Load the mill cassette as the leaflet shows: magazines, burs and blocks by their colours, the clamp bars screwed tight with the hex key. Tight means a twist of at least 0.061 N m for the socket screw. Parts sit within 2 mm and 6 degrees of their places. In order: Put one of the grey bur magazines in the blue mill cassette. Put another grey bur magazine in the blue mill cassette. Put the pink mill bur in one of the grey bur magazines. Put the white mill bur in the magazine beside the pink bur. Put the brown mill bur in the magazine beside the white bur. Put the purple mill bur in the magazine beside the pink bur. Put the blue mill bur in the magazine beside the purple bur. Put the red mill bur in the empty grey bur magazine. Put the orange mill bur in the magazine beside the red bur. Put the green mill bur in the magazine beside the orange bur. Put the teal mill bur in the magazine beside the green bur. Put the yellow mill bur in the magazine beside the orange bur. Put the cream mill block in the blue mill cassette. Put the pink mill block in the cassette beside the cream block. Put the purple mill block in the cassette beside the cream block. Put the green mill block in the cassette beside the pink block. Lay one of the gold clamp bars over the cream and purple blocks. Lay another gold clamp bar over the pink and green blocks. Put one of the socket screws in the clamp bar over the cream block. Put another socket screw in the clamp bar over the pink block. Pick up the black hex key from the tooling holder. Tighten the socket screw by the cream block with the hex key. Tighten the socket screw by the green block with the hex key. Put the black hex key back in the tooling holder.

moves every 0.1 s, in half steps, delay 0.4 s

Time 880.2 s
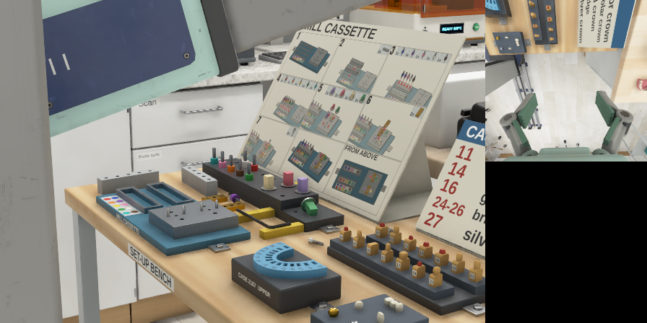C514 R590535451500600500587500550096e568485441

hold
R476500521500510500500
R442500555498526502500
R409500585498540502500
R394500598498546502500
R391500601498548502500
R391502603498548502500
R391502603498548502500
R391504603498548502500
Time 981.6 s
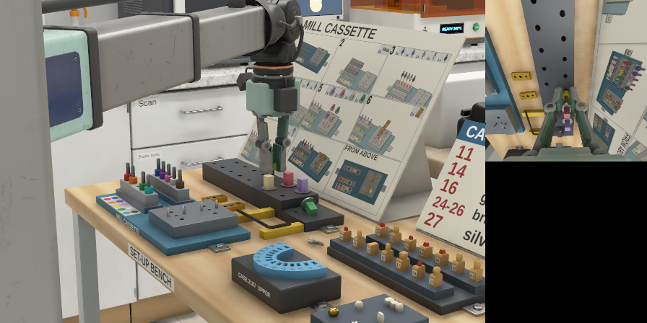C514 R513582566500600500587500550012e503526543

hold
R500500500500500500511
hold
hold
hold
hold
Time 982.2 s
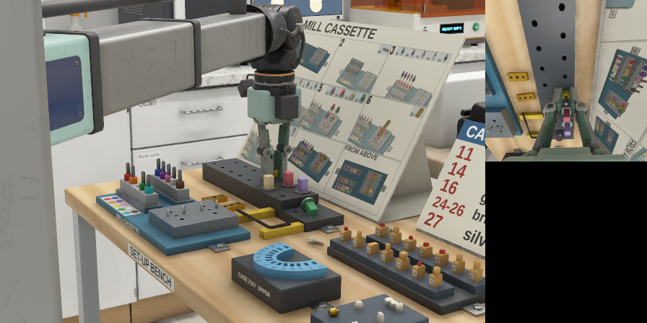C514 R514584565500600500587500550012e503527543

hold
R498500502
hold
R498500502
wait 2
R500500500500500500486
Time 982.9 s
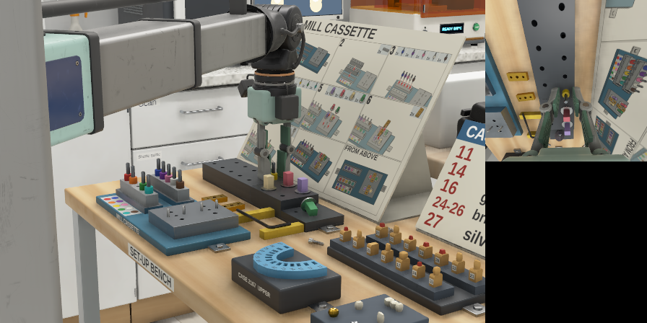C514 R514584565500600500587500550023e503527543

hold
hold
hold
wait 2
R500490500500500500496
R500474500
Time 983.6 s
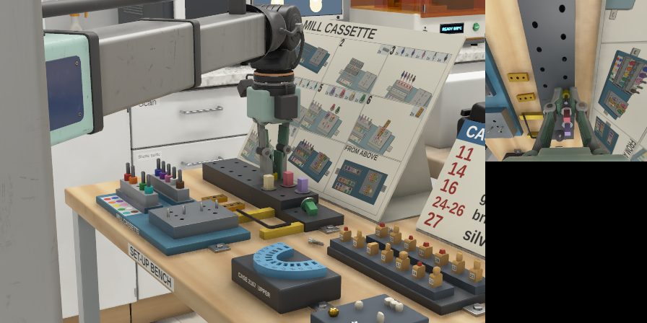C514 R513584565500600500587500550012e503527543

R500458500
R500450500
R479448494
R444450484
R406456472
R383468465
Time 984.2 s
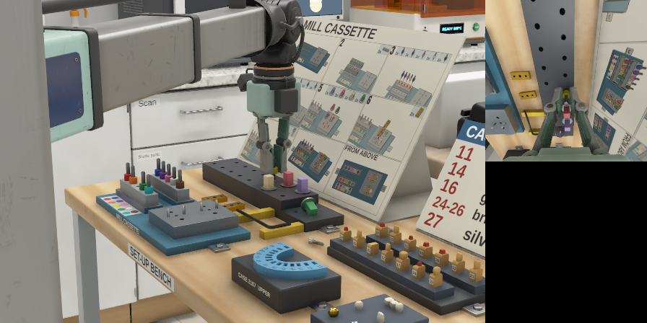C514 R513579566500600500587500550012e503522543

R375484464
R373492462
R373498462
R371504462
R375514464
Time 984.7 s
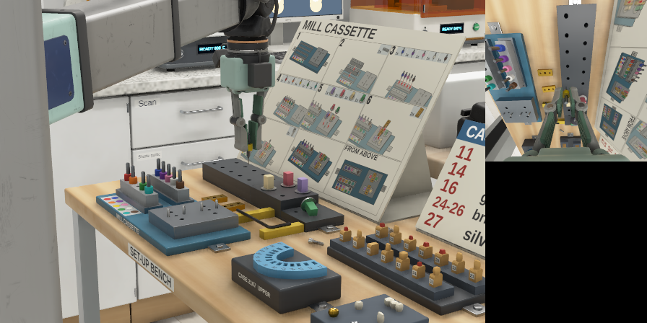C514 R498570561500600500587500550012e486515537

R379528465
R404532472
R442526482
hold
hold
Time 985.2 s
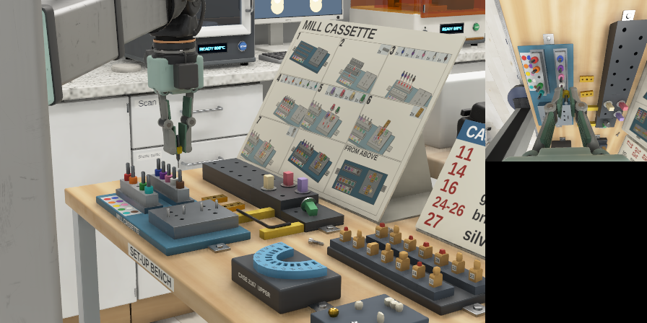C514 R471571552500600500587500550012e462517528

hold
hold
R500506500
R500512500
R500522500
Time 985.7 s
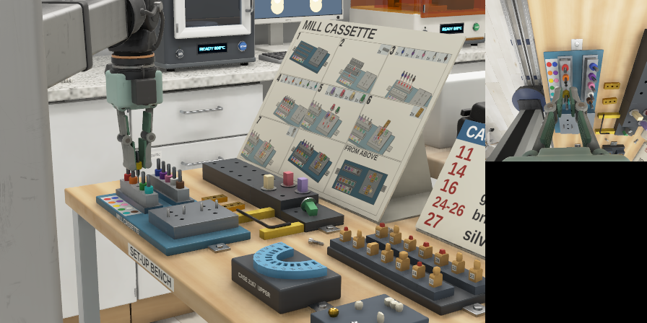C514 R461575549500600500587500550012e456520525

R500530500
R500534500
R500530500
R500520500
hold
hold
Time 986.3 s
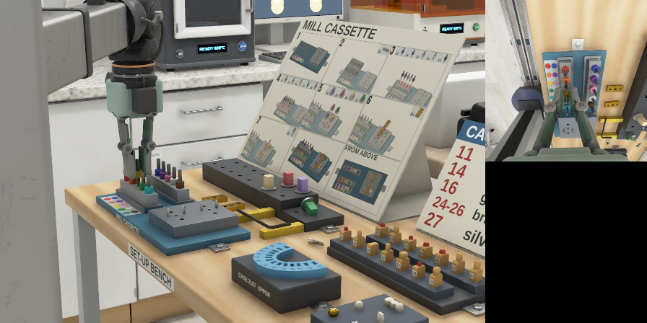C514 R461580549500600500587500550012e456524525

R500502500500500500511
hold
hold
hold
R500496500
R500482500
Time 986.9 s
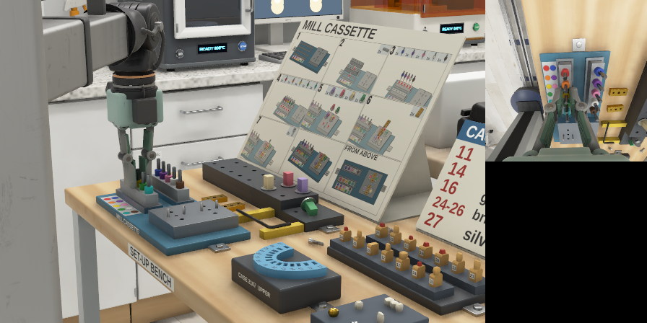C514 R461582549500600500587500550014e456526525

R500464500
R500450500
R506448501
R538458502
R577472501
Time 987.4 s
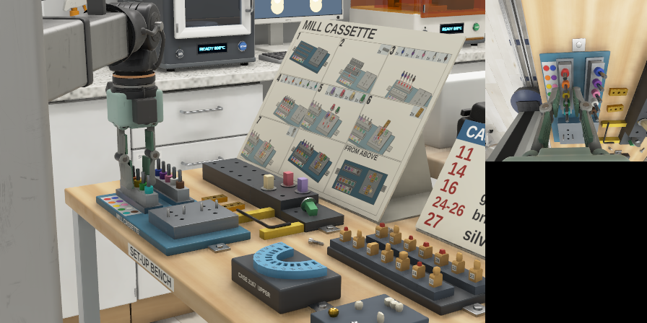C514 R461581549500600500587500550023e456524525

R607488502
R617498503
R619504503
R621508503
R621510503
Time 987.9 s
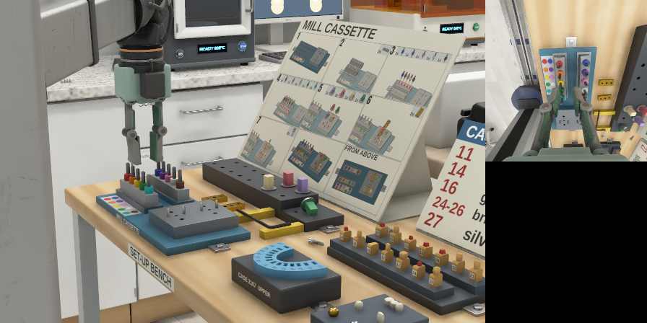C514 R466572550500600500587500550023e460517525

R619516503
R615526503
R605536502
R573548502
R536552500
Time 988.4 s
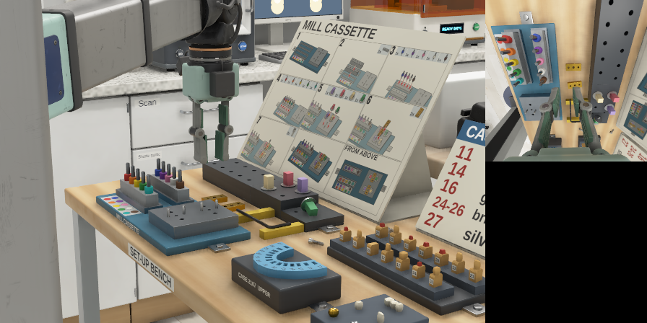C514 R492573551500600500587500550023e483518527

R510540501
hold
hold
hold
R500500500500500500477
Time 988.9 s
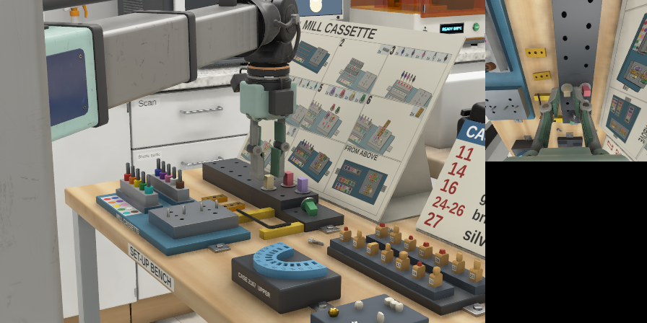C514 R511582551500600500587500550023e500526529

hold
hold
hold
hold
hold
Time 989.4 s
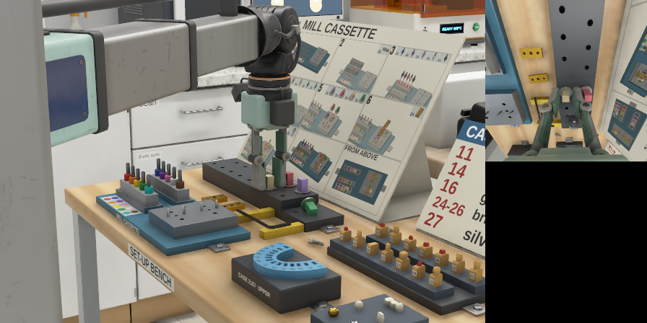C514 R511583551500600500587500550017e500527529

R500496500
R500478500
R493460495
R470454467
R440460434
R417474409
R408484400
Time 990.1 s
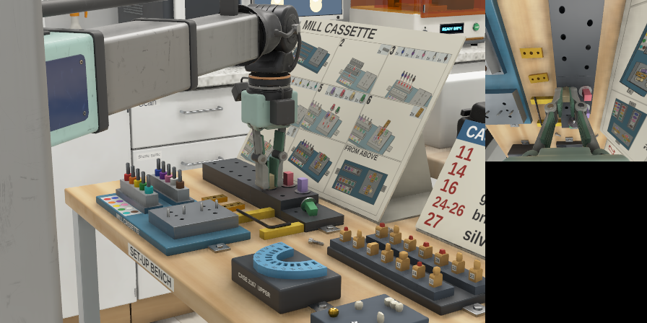C514 R511582551500600500587500550011e500524529

R406494396
R408500396
R408506398
R413514405
R440522434
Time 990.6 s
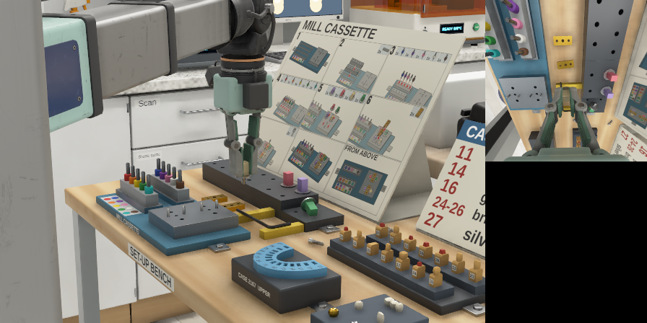C514 R497575536500600500587500550011e485520511

R470526465
R491526491
R500524500
R500514500
hold
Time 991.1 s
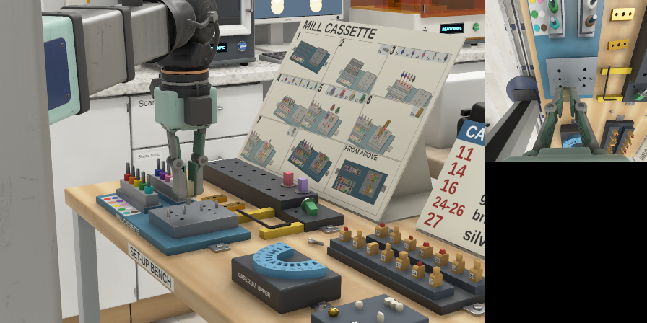C514 R480577516500600500587500550011e471522493

R500502500
hold
hold
R500510500
R500518500
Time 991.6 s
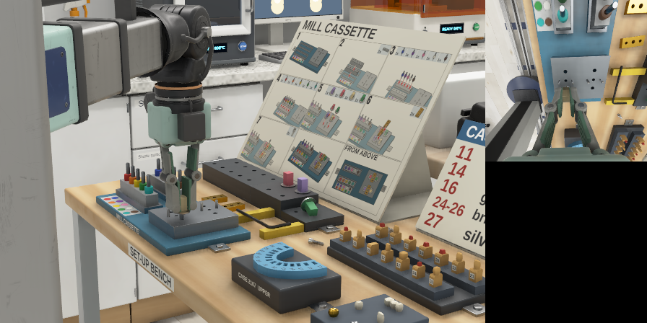C514 R480581516500600500587500550011e471525493

R500518500
hold
hold
hold
R500500500500500500511
hold
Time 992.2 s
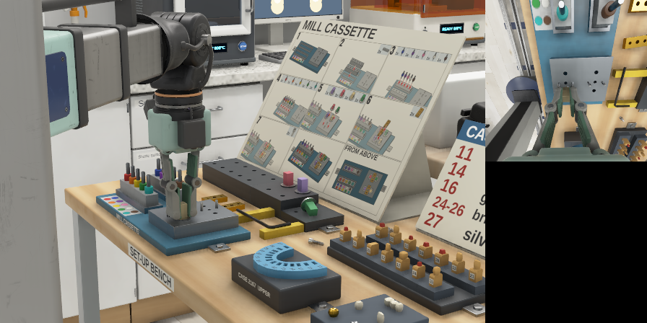C514 R480583516500600500587500550011e471527493

hold
hold
R500484500
R500456500
R516442516
R545452543
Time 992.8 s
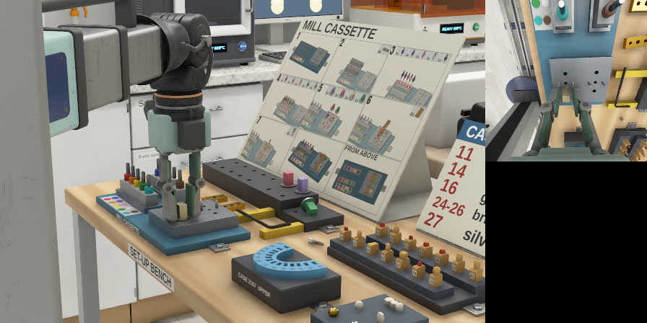C514 R480583516500600500587500550022e471527493

R572470572
R588486589
R593494592
R593498592
R593502592
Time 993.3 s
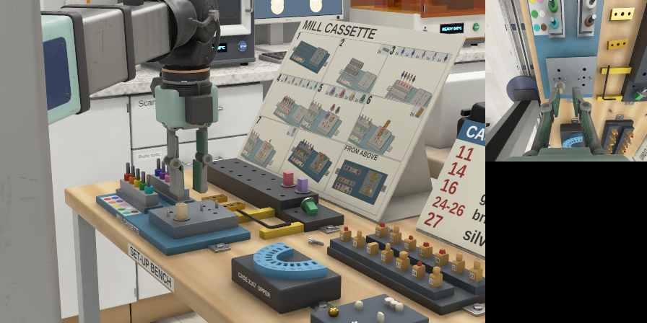C514 R486575522500600500587500550022e476520499

R593504592
R593508592
R591514590
R575524574
R545534543
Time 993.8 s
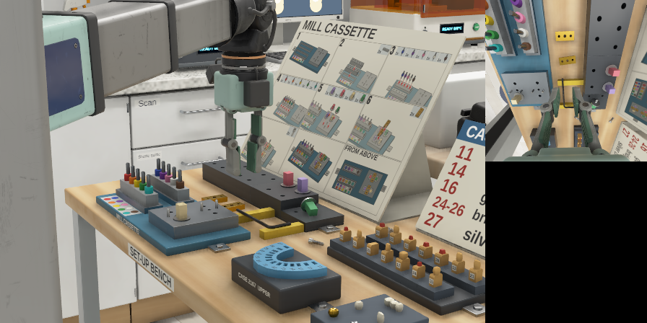C514 R506574542500600500587500550022e495519520

R518540518
R502538504
R500530500
hold
hold
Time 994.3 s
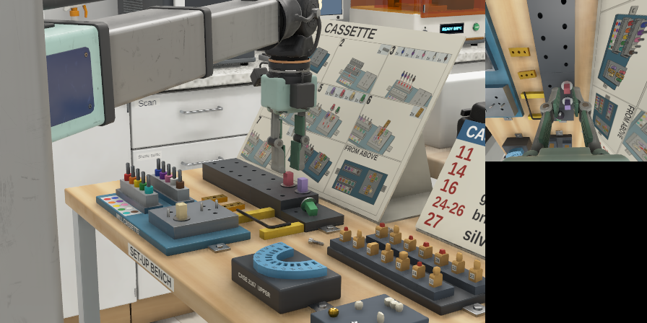C514 R519579556500600500587501550022e508523534

hold
hold
R500500500500500500478
hold
hold
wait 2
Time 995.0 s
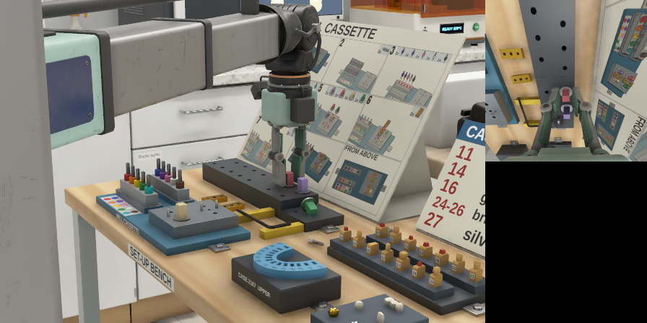C514 R519583556500600500587500550022e507527534

hold
R500490500
R500468500
R483456488
R454456465
R425468444
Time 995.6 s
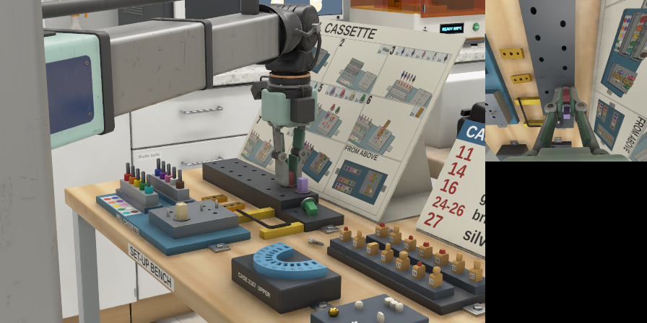C514 R519583556500600500587500550011e507527534

R410478430
R405488426
R405496424
R405504426
R407510426
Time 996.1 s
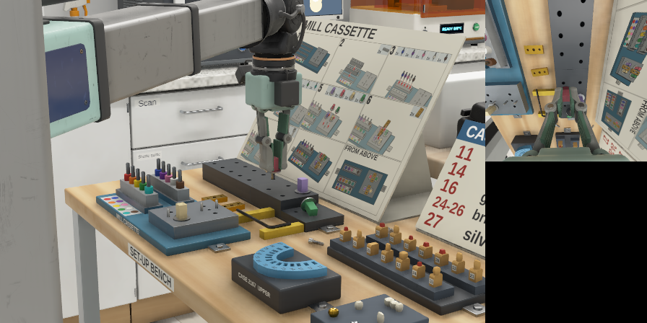C514 R509575548500600500587500550011e498520525

R423518440
R454524463
R480528486
R496526498
R500518502
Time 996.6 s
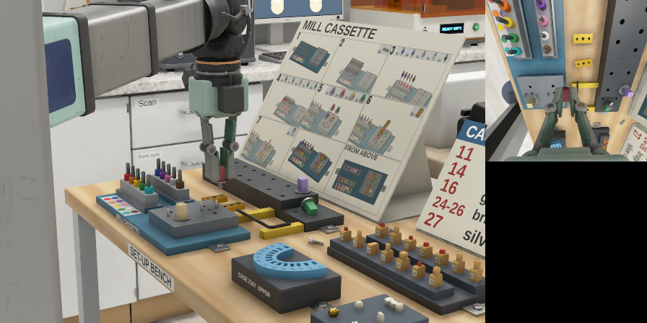C514 R489576532500600500587500550011e480521509

R500510500
hold
hold
hold
R500510500
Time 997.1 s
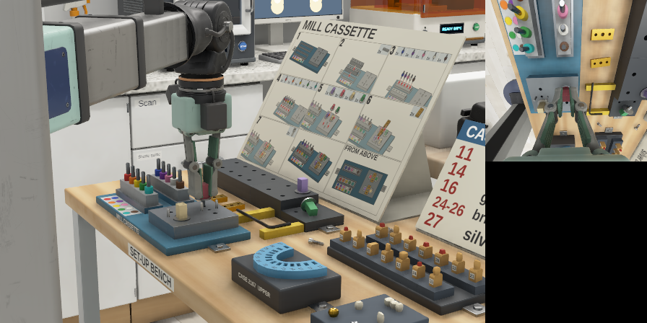C514 R487581530500600500587500550011e478525507

R500518500
R500518500
hold
hold
hold
R500500500500500500511
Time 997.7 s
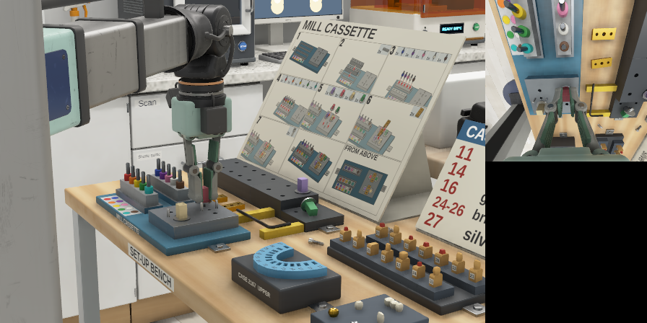C514 R487583530500600500587500550011e477527507

hold
hold
hold
R500488500
R500466500
R519452508
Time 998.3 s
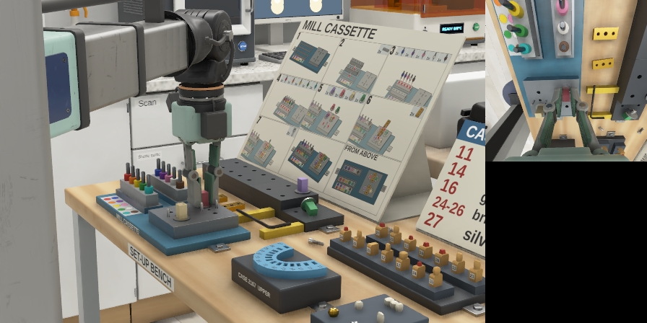C514 R487583530500600500587500550022e477527507

R553454524
R585468539
R604482547
R610492548
R610498548
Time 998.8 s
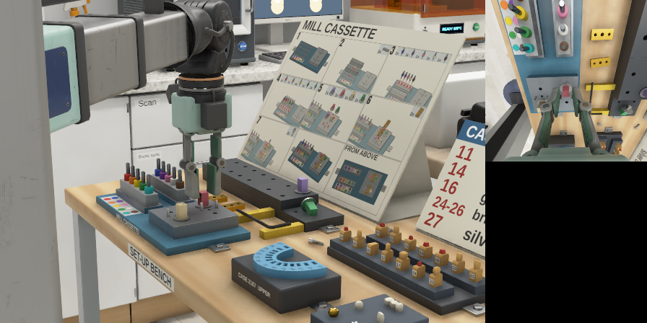C514 R488578531500600500587500550022e480522508

R610504548
R610512546
R589522538
R555534524
R521538510
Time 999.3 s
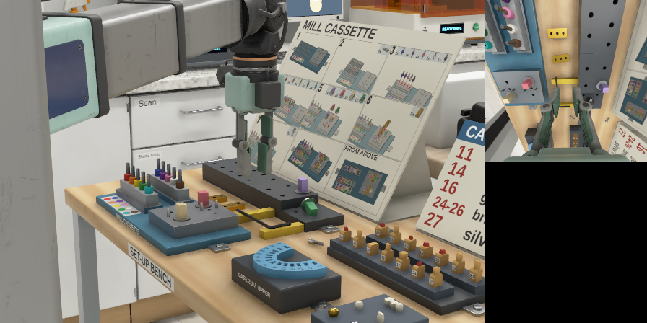C514 R510575541499600500587500550022e501519520

R504538502
R500530500
hold
hold
hold
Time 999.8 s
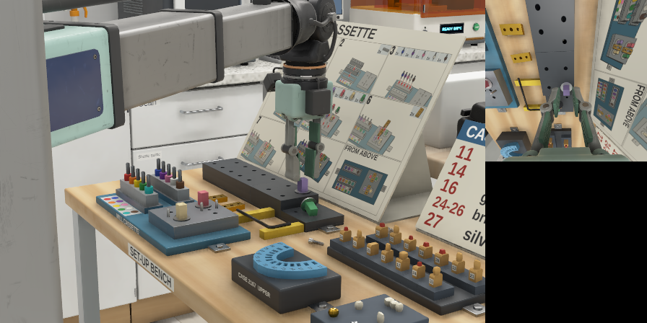C514 R524580547499600500587501550022e512524526

R500500500500500500478
hold
hold
hold
R500496500
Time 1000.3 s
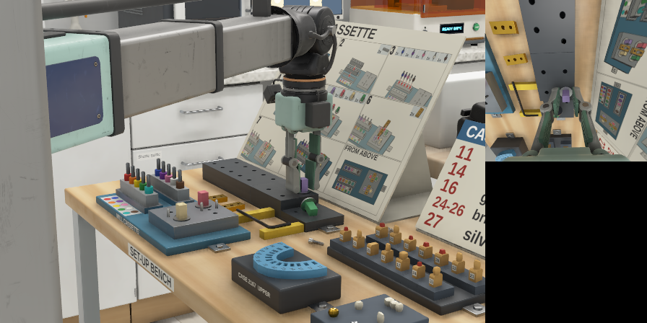C514 R524583547500600500587500550022e511527526

R500480500
R494458497
R466446484
R432444467
R402458455
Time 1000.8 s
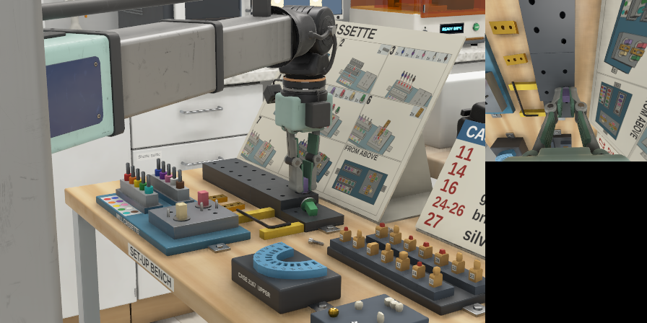C514 R524583547500600500587500550011e511526526

R388472448
R383486445
R381494445
R381500445
R381508447
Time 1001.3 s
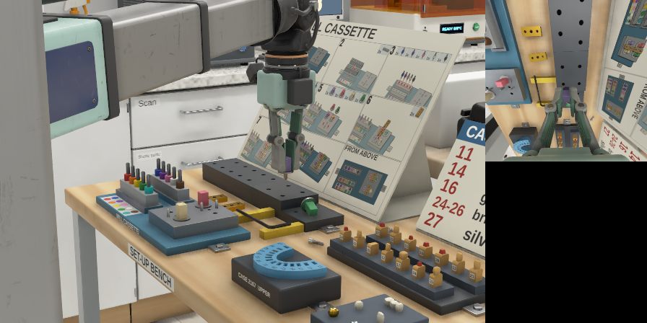C514 R512573542500600500587500550011e498518518

R386520448
R396532451
R428538466
R462536482
R489530495
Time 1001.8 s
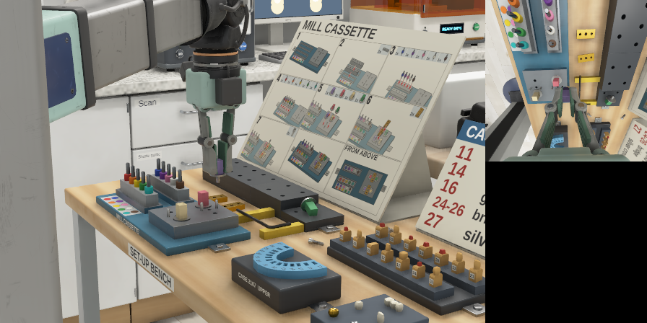C514 R487573530500600500587500550011e475518505

R498524500
hold
hold
hold
hold
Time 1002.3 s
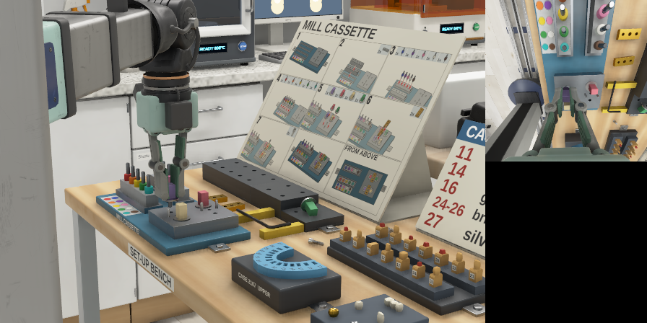C514 R475580524500600500587500550011e467524500

R500502502
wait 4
R498502502
hold
R500502500
hold
R502502498
R500502500
hold
hold
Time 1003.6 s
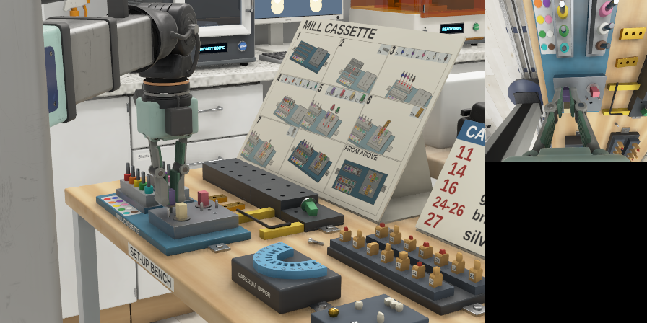C514 R475581524500600500587500550011e467525500

hold
R500510502
R500518500
R500518500
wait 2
R500502500500500500511
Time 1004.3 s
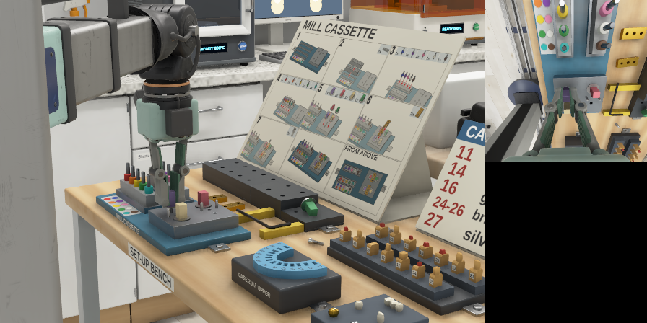C514 R475581524500600500587500550011e467525500

hold
hold
hold
R500494500
R500476500
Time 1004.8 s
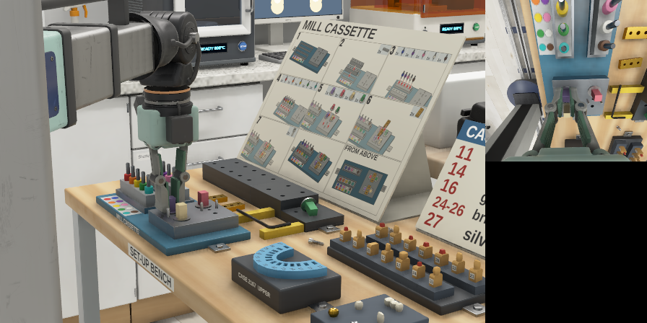C514 R475583524500600500587500550011e467527500

R500458500500506500503
R504458502508534503500
R510472501515566508500
R520486502519590512500
R532494500520600518500
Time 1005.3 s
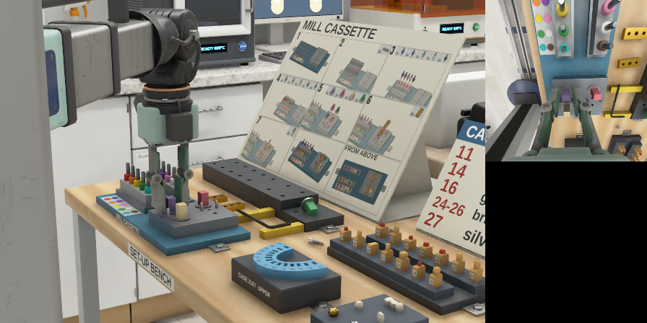C514 R475580524500600500587500549025e467524500

R542496501520600520500
R554498498521600524500
R560498497519600528500
R568500498518600532500
R574502498516598536500
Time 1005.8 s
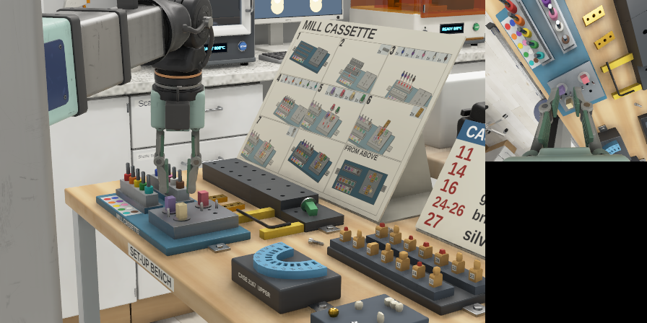C514 R480577524495599515599506491025e474522493

R578502499514596539500
R582504497513594543500
R584504499513594545500
R584508497512592549500
R580508497510590553500
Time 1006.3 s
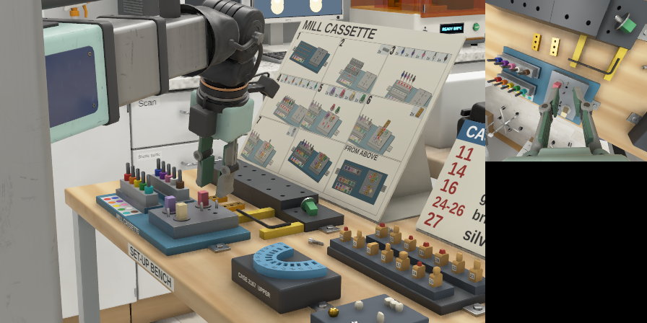C514 R495577524489594533564532430025e488524484

R578508497508588557500
R574508498509586559500
R568510498507584562500
R562512497507582566500
R554512498506580568500
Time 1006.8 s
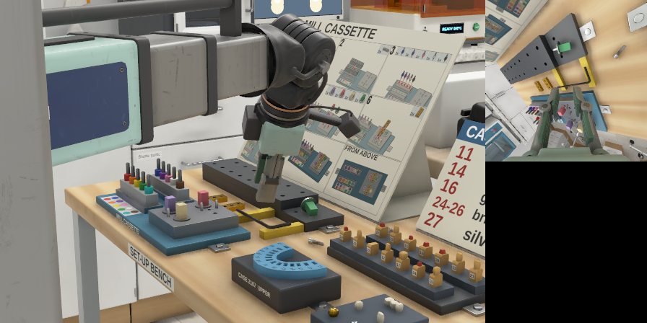C514 R511578524484586548499548413025e503528478

R546514499504576572500
R532514500502574574500
R522516500502568572500
R512514501502546552500
R506510499503524528500
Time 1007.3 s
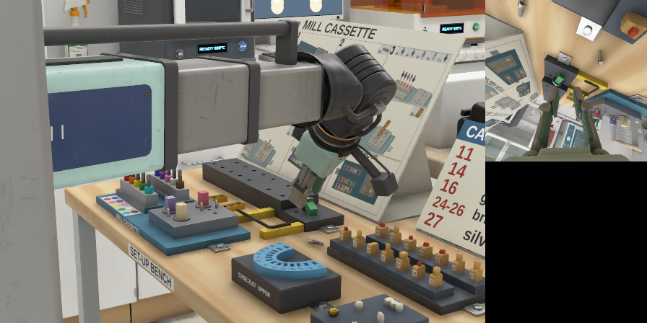C514 R525580524479573565424530441025e520537469

hold
R498504500500502502500
hold
hold
R500500500
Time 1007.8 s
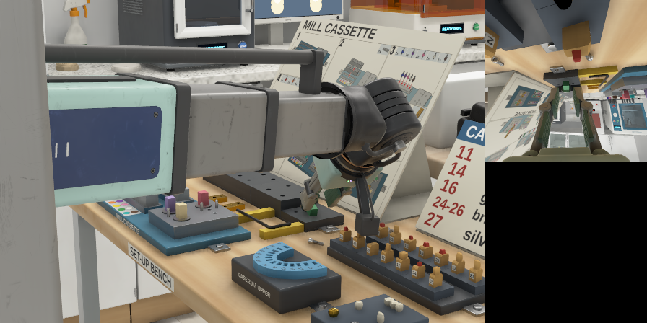C514 R529583524476565572405500469025e524543466

hold
R500502502
R499504506498500498500
R497510512
R494514517
R494518519
R496516519
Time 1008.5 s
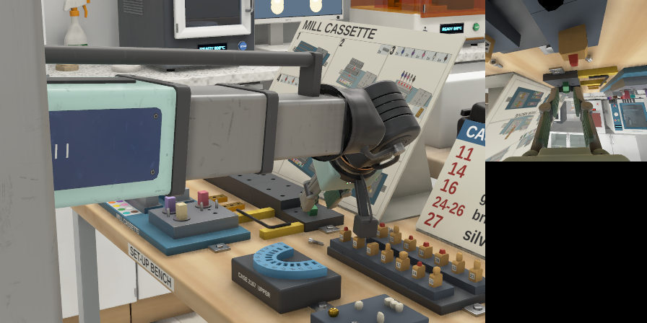C514 R528583524477565572405500469025e523544466

R498512514
R497508508
R498504502
hold
hold
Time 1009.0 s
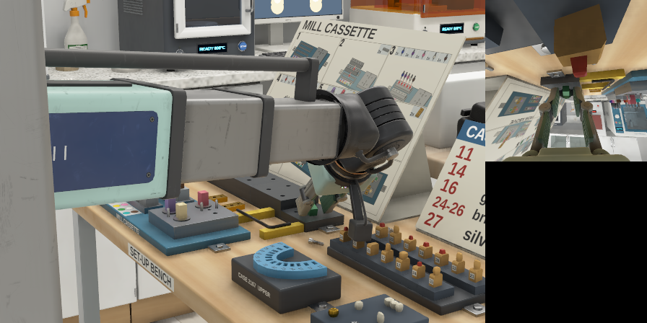C514 R527586528477566572405500469025e523546470

R500500500500500500475
hold
hold
hold
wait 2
R500498500
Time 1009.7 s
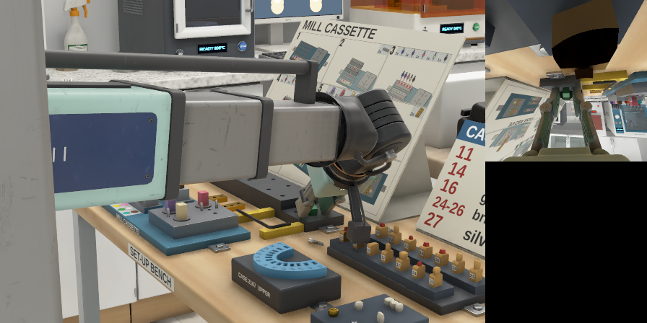C514 R527587528477566572405500469012e522547470

R500486500
R500472500502496498500
R498468502510476479500
R496472504517456456500
R495478509524440441500
R491480513527434435500
R488482517529432432500
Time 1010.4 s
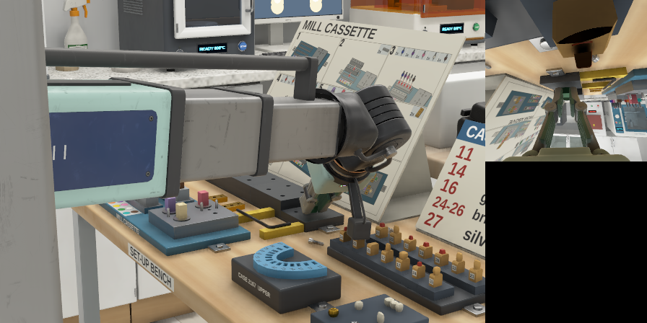C514 R527584528477566572405501468011e523544470

R486482520529432432500
R485484524529434432500
R483484526531434432500
R481486528533434432500
R479486529533434432500
